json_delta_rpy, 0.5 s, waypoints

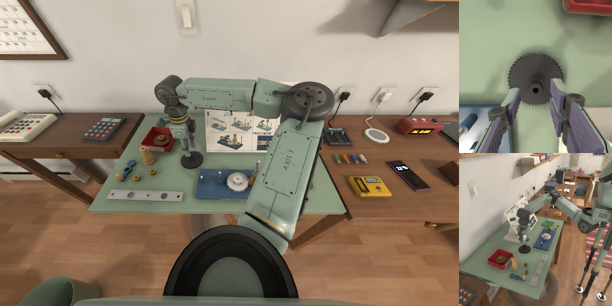R 660 175 80, 0 -1 -100, 100 -3 0, 38. Base. Head 1 49. Camera 234 1 543, 66 1 -75, 1 -100 0

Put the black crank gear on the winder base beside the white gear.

{"arm": {"position": {"x": -0.3, "y": -0.8, "z": -45.0}, "rotation": {"roll": 0.1, "pitch": -0.1, "yaw": 0.0}}, "head": {"pan": -0.1, "tilt": 0.0}}
